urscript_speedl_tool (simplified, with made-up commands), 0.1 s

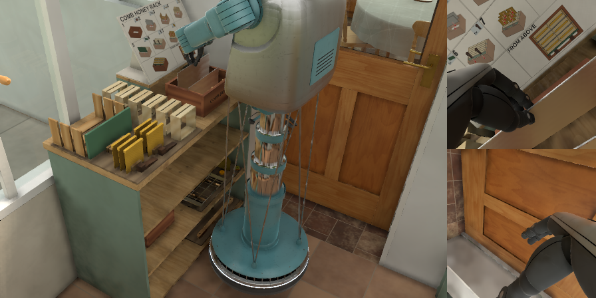R 339 1124 1742, 72 52 -46, 37 27 89, 96, tips 15 -12 123, 21 106 124, 4 106 125. L -106 854 1837, -5 100 1, 88 5 -47, 0, tips 15 -40 125, 24 -52 125, 7 -53 125. Base. Camera 1822, 2 58 81, 100 -3 0

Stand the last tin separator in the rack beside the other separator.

right: speedl(in_tool([0.000, 0.000, 0.000, 0.00, 0.00, 0.00]), a=5)
right: rq_move(0)
right: set_thumb([0.000, 0.000, 0.000])
right: set_index([0.000, 0.000, 0.000])
right: set_middle([0.000, 0.000, 0.000])
left: speedl(in_tool([-0.004, 0.013, 0.129, 0.00, 0.00, 0.00]), a=5)
left: rq_move(255)
left: set_thumb([0.000, 0.000, 0.000])
left: set_index([0.000, 0.000, 0.000])
left: set_middle([0.000, 0.000, 0.000])
set_base([0.000, 0.000, 0.00])
